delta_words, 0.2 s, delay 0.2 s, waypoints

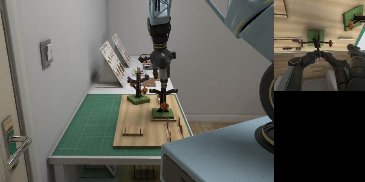R 128 353 1147, 14 98 17, -2 -17 99, 0, tips 0 -11 175, 30 97 176, 0 8 178, -30 95 177. Camera 538, 0 32 95, 100 0 0

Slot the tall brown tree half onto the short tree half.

R down 5 open 1t500519490i500500500m500469481r500500500
